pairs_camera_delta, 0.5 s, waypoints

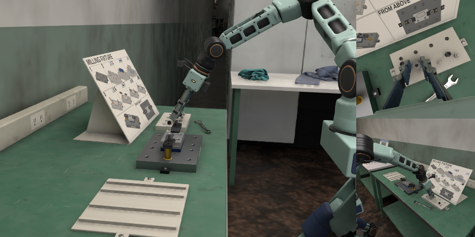R -7 -18 1429, -48 81 34, 27 -23 93, 29. Base. Camera 387, 3 -97 -25

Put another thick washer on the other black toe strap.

position x=+0 y=+9 z=+3 rotation rx=-0.2 ry=-1.1 rz=-0.3 | base forward=+0 left=+0 turn_left=+0.0
